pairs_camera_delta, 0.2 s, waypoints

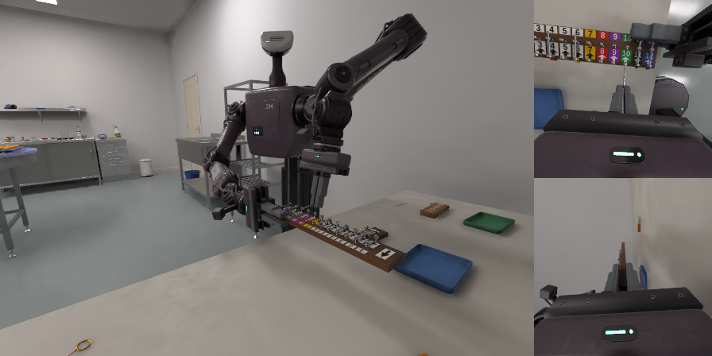R 31 90 545, 58 17 -80, 6 97 25, 12. L 119 57 582, -15 98 10, -59 -17 79, 2. Camera 295, -2 -97 -23

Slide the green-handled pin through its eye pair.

R: position x=+0 y=-1 z=+0 rotation rx=-0.2 ry=+0.0 rz=-0.3 grip=-12 | L: position x=-1 y=+0 z=-2 grip=+2
